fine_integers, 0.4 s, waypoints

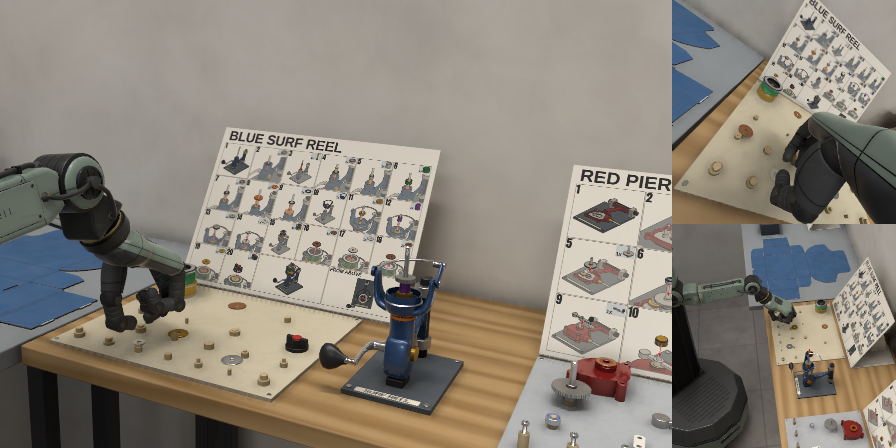R 382 348 23, 0 0 -100, 79 62 0, 6, tips 22 38 129, 24 74 131, 8 52 89, -13 48 80. Base. Camera 360 -660 440, 28 93 -25, 96 -28 5
38174,34752,2313,13719,28214,35,550,2233,3848,12867,2391,7402,13076,801,5216,8944,-1341,4837,7975,0,0,0

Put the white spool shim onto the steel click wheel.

37911,34879,1804,13705,28276,71,600,2226,3875,12809,2357,7435,13072,710,5230,8905,-1322,4906,7897,-21,0,5
